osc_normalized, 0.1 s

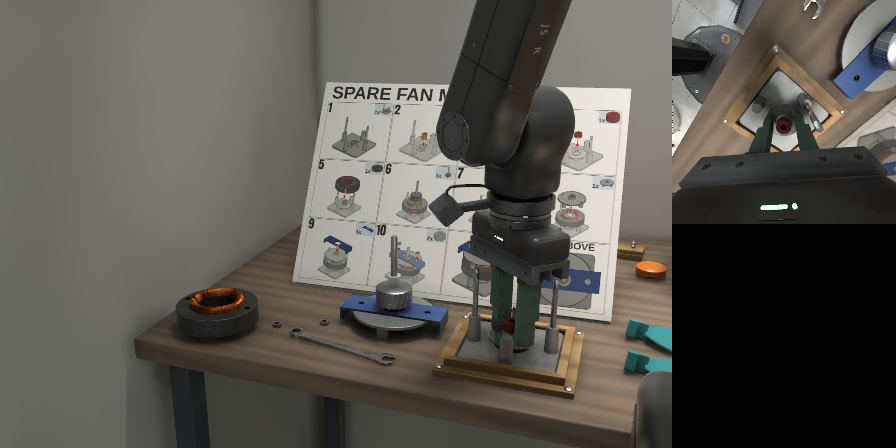R 306 256 35, 0 0 -100, 70 71 0, 31. Base. Camera -423 157 383, 88 37 -30, 38 -92 -2

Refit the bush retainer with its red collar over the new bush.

[0.001, 0.003, 0.068, 0.000, 0.000, 0.000, 0.35, 0.000, 0.000, 0.000]
